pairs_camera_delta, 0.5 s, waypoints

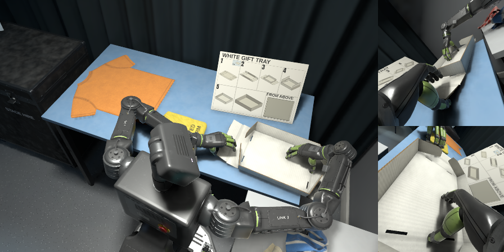R 498 169 1258, -5 61 79, -77 -53 36, 96, tips 16 -11 122, 21 106 124, 4 107 124, -12 107 122, -28 105 102. L 168 116 1267, 52 48 71, -85 41 34, 61, tips 14 -8 125, 21 -84 126, 4 -84 125, -12 -85 122, -28 -87 109. Base. Camera 1892, 1 -63 -78

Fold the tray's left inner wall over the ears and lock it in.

R: position x=-2 y=+7 z=+8 rotation rx=-1.5 ry=+2.3 rz=-1.3 thumb thumb_x=+3 thumb_y=+4 thumb_z=+1 index index_x=+0 index_y=+0 index_z=+0 middle middle_x=+0 middle_y=-2 middle_z=+2 ring ring_x=+0 ring_y=+1 ring_z=+0 little little_x=+0 little_y=+0 little_z=+0 | L: position x=+6 y=-9 z=-13 rotation rx=+0.0 ry=+0.0 rz=+0.0 grip=-2 thumb thumb_x=+1 thumb_y=-2 thumb_z=-1 index index_x=+0 index_y=-1 index_z=+0 middle middle_x=+0 middle_y=+0 middle_z=+0 ring ring_x=+0 ring_y=+0 ring_z=+0 | base forward=+0 left=+0 turn_left=+0.0
